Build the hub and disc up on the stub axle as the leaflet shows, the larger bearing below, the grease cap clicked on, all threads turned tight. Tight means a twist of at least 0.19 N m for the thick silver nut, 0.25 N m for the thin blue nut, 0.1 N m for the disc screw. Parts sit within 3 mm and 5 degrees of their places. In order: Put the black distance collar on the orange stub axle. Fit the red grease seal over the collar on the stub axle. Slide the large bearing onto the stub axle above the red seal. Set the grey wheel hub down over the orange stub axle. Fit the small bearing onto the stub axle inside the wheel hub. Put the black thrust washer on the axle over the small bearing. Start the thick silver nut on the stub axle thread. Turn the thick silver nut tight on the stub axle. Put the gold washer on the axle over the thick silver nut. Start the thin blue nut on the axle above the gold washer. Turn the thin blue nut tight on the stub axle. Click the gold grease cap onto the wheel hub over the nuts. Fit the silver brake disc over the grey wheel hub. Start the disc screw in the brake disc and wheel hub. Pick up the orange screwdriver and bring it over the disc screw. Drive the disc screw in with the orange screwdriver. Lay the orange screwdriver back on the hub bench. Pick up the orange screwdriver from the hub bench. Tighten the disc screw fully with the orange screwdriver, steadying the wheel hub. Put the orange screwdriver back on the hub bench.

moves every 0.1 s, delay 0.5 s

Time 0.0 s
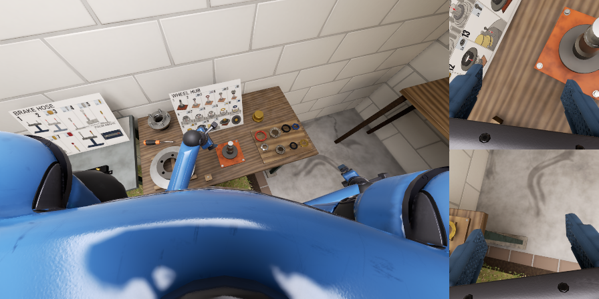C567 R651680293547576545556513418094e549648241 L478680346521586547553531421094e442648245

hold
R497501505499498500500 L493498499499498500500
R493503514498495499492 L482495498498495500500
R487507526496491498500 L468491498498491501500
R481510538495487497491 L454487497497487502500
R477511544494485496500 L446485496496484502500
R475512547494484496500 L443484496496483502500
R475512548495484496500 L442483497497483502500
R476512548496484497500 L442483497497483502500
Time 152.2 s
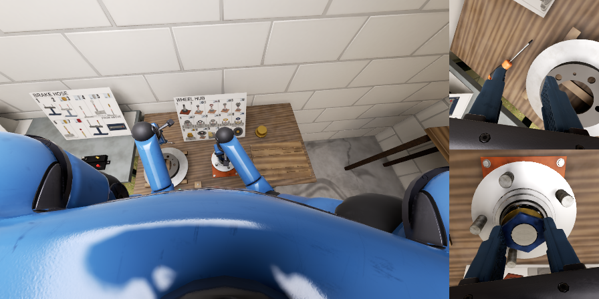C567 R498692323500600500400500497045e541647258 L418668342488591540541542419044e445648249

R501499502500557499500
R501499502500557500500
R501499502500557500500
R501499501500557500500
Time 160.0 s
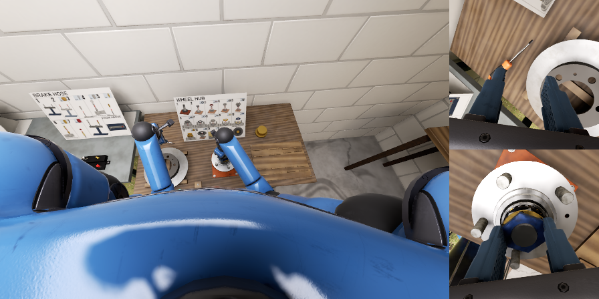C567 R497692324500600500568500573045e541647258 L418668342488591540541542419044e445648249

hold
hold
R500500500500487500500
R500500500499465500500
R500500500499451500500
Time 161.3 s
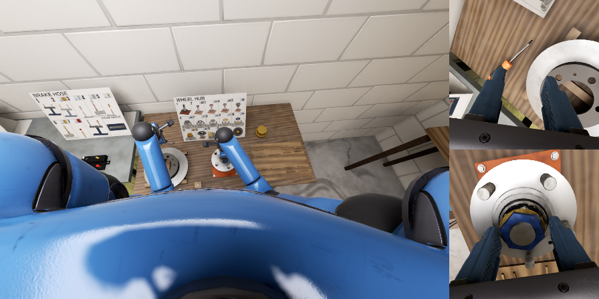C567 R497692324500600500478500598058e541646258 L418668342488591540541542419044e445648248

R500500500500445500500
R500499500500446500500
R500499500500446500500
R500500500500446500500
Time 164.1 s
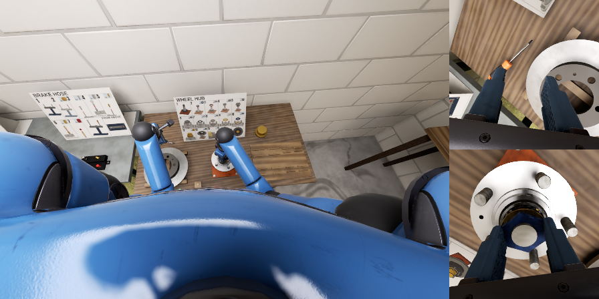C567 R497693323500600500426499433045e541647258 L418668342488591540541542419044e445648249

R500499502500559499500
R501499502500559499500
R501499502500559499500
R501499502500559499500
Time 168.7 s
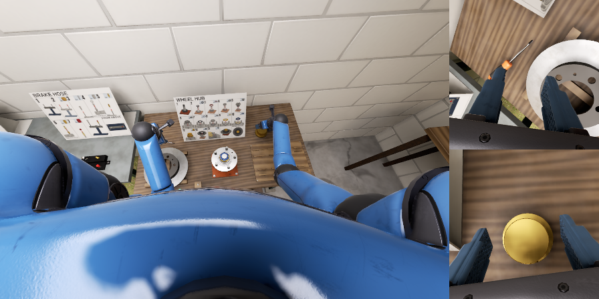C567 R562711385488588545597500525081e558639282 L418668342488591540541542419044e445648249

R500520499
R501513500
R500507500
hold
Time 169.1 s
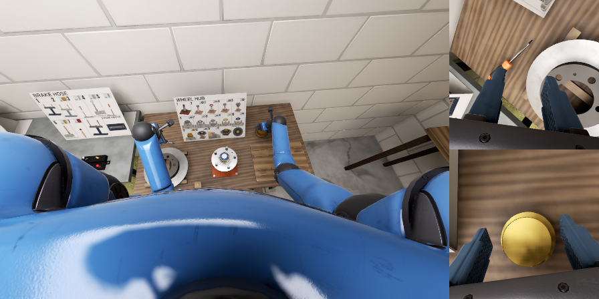C567 R562717385488588545597500525081e558638284 L418668342488591540541542419044e445648248

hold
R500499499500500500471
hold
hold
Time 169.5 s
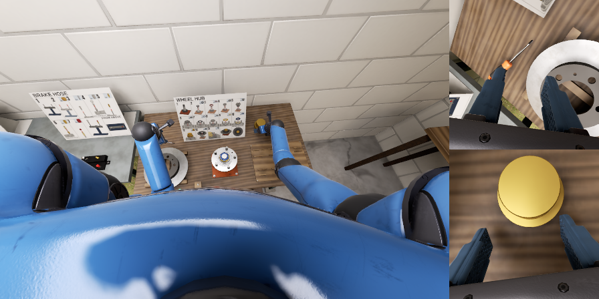C567 R562724385488588545597500526081e558636287 L418668342488591540541542419044e445648248

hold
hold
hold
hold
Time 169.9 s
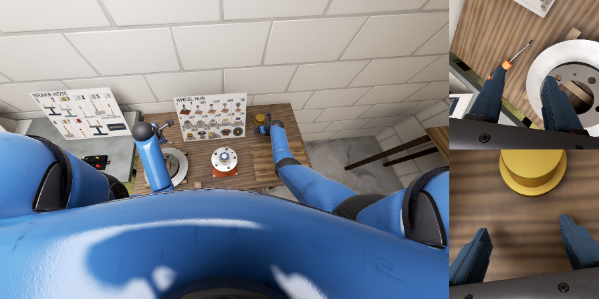C567 R562724385488588545597500526081e558636287 L418668342488591540541542419044e445648248

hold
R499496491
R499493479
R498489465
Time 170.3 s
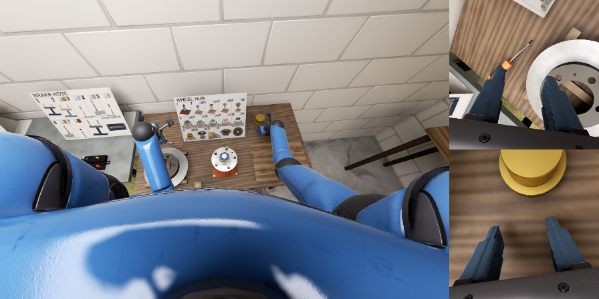C567 R562724385488588545597500526052e558636287 L418668342488591540541541419044e445648248

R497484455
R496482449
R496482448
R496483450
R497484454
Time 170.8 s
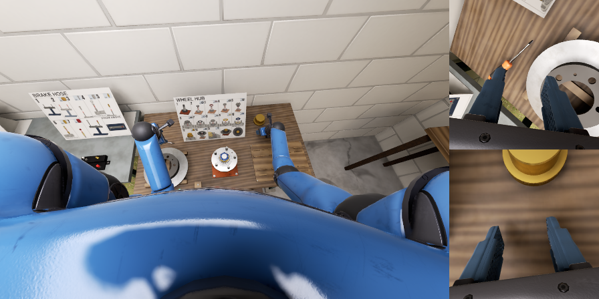C567 R561721376488588545597500526052e557642274 L418668342488591540541541419044e445648248

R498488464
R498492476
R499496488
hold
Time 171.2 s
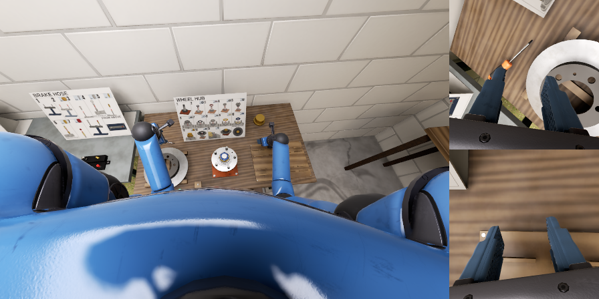C567 R560714357488588545597500526052e554648255 L418668342488591540541542419044e445648249

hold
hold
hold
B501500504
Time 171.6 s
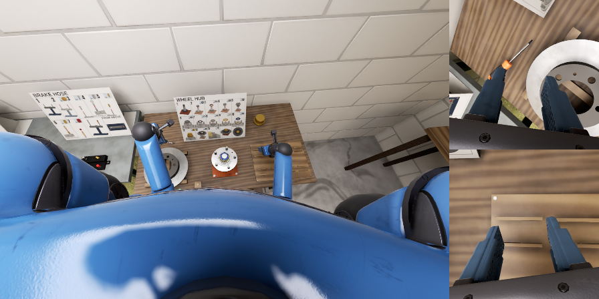C567 R559709342488588545597500526052e551648238 L418668342488591540541542419044e445648249

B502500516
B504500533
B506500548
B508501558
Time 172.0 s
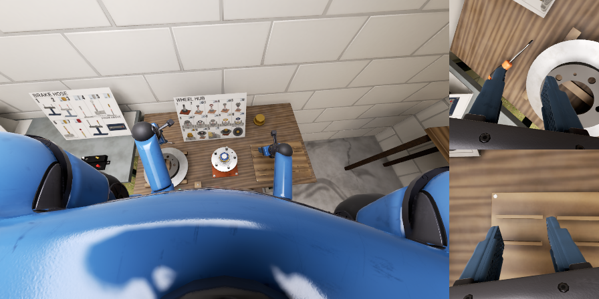C567 R559709342488588545597500526052e551648237 L418668342488591540541541419044e445648248

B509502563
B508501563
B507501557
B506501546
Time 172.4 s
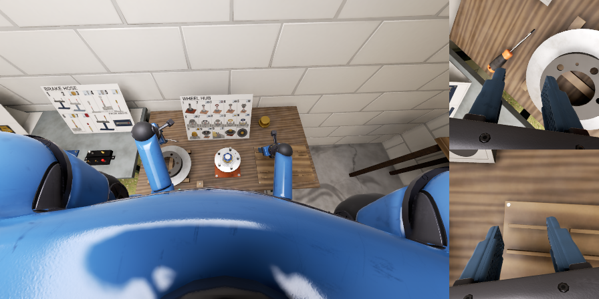C567 R558709342488588545597500526052e550648238 L418668342488591540541542419044e445648249

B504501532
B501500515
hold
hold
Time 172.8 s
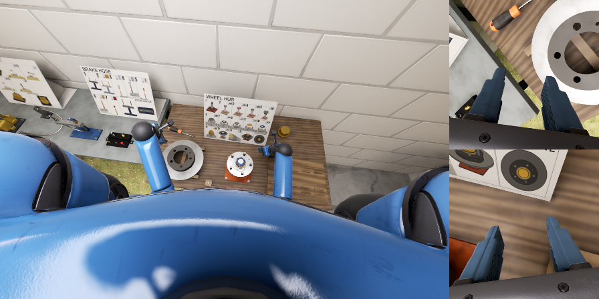C567 R559709342488589545597500526052e551648237 L418668342488591540541541419044e445648248

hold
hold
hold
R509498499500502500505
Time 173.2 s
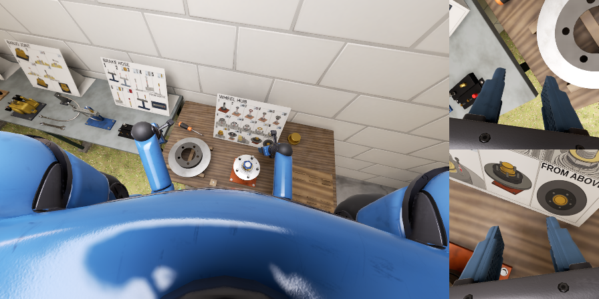C567 R559709342488588545597500526052e551648237 L418668342488591540541541419044e445648248

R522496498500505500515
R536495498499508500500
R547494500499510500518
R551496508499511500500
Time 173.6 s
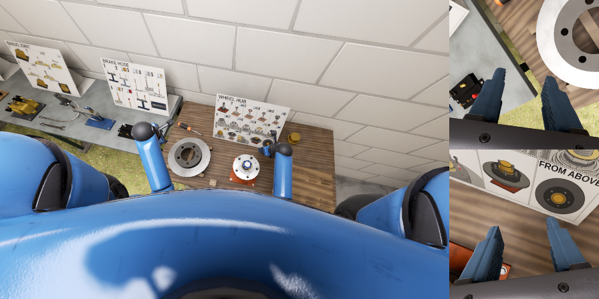C567 R558709342488588545597500526052e551648238 L418668342488591540541542419044e445648249

R551499517499512499508
R548502526500513499500
R545505531500512499505
R543506534500512499500
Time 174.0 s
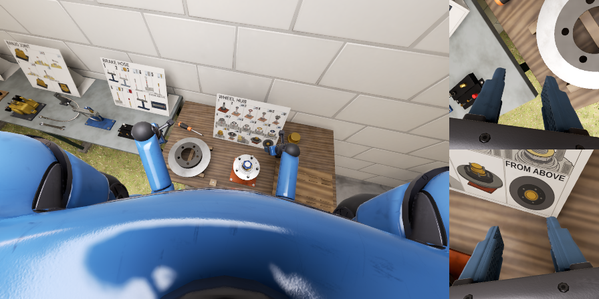C567 R573706342493589546599500515068e551648240 L418668342488591540541542419044e445648249

R541506535500512499500
R539506534501511500500
R536505532501510500500
R527504525501508499500
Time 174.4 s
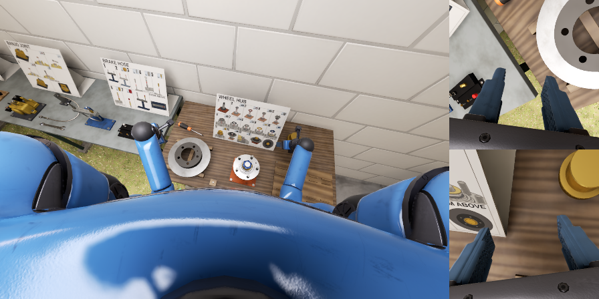C567 R595708352501589546600500497081e558647254 L418668342488591540541542419044e445648248

R517502517501506499500
R508501508
hold
hold
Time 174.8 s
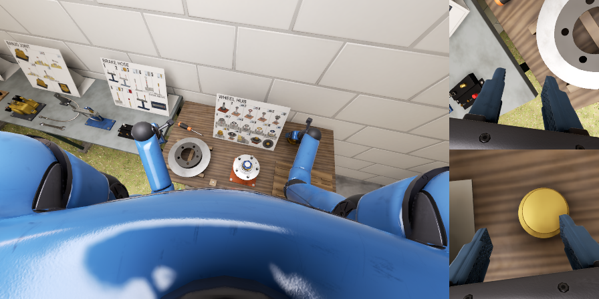C567 R613710366509589545598500480081e569642272 L418668342488591540541542419044e445648248

hold
hold
R500508500
R500517499
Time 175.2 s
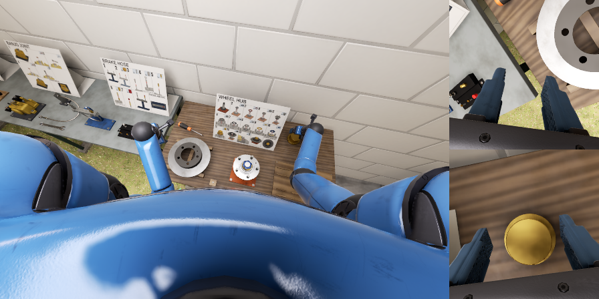C567 R618711371512588545597500475081e572639277 L418668342488591540541541419044e445648248

R500522499
R500523499
R501519499
R501513499
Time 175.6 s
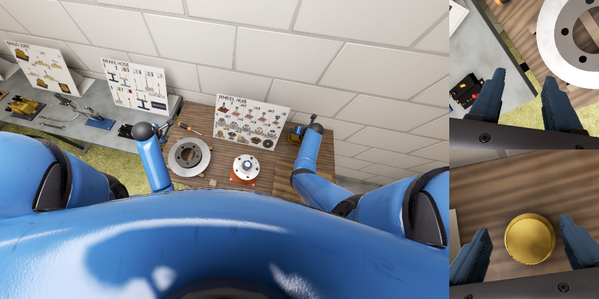C567 R617713371512588545597500475081e572639278 L418668342488591540541542419044e445648249

R500506500
hold
hold
R499500499499500500471
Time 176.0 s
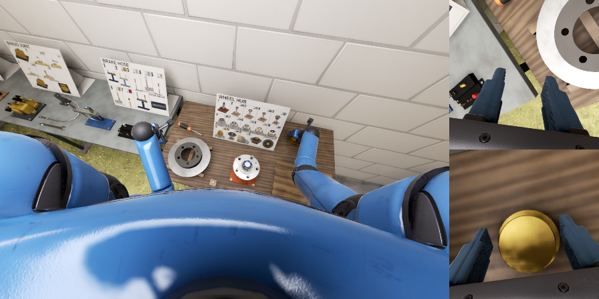C567 R618722371512588545597500475081e574636281 L418668342488591540541542419044e445648248

hold
hold
hold
hold
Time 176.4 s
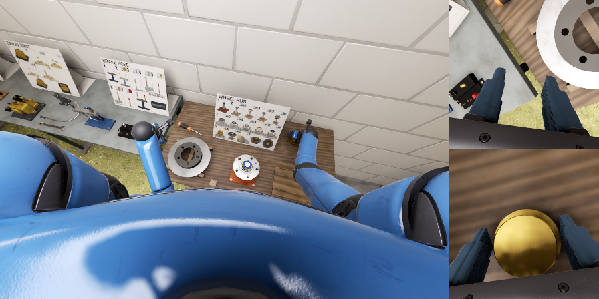C567 R618724371512588546597500475081e575636282 L418668342488591540541542419044e445648248

hold
hold
hold
R500489500
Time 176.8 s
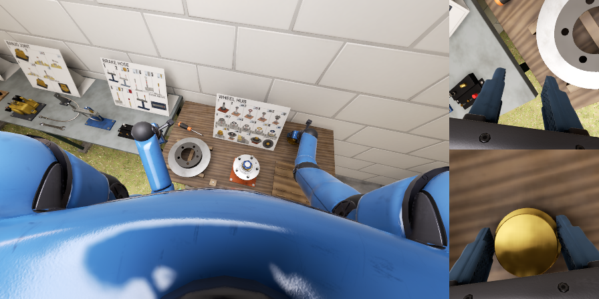C567 R617724370512589545597500475064e575636282 L418668342488591540541542419044e445648248

R498478498
R488469492500497500500
R476464484500494501500
R466463478499491500500
R461466475499489500500
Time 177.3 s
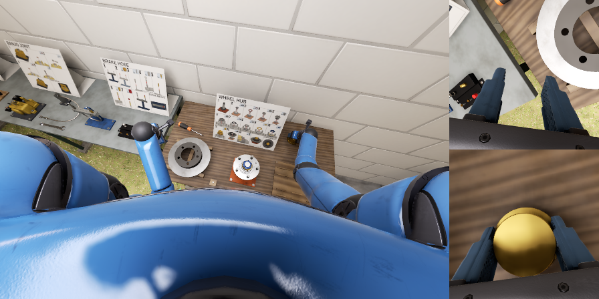C567 R617722370512589545597500475063e574636281 L418668342488591540541541419044e445648248

R459468475499489501500
R459469475499489501500
R459470475499488500500
R458471474499488500500
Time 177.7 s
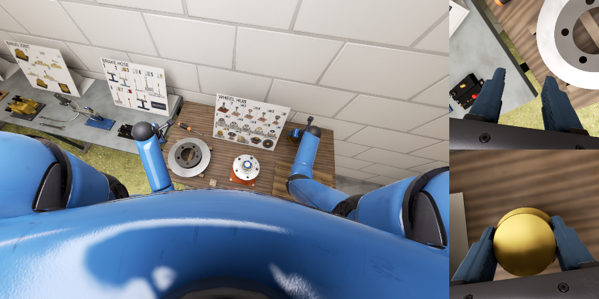C567 R608707364508589545599499483063e566643268 L418668342488591540541541419044e445648248

R456473473499488501500
R455476472500488501500
R453482471500488501500
R452487470500488501500
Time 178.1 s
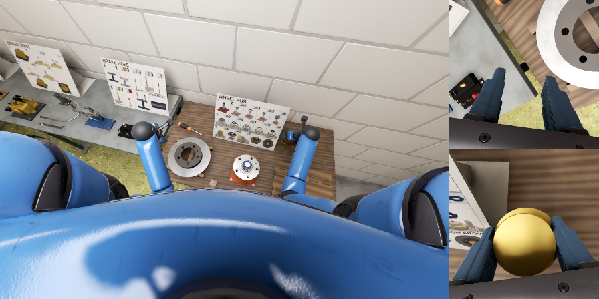C567 R590694353501590544600499500063e557647254 L418668342488591540541541419044e445648248

R451492470500488501500
R451497470501488501500
R451500469501488501500
R451502469501488501500
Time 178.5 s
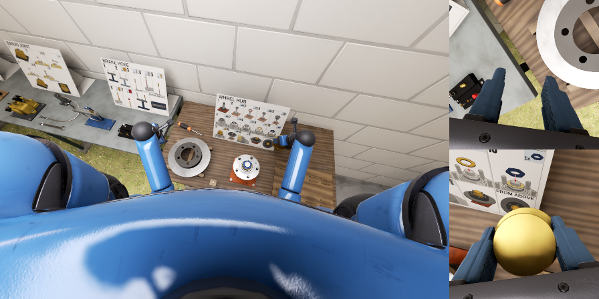C567 R570683341493590543598500517063e551649241 L418668342488591540541541419044e445648249

R452502470501489501500
R455502472501490501500
R465502478501491501500
R476502485501494501500
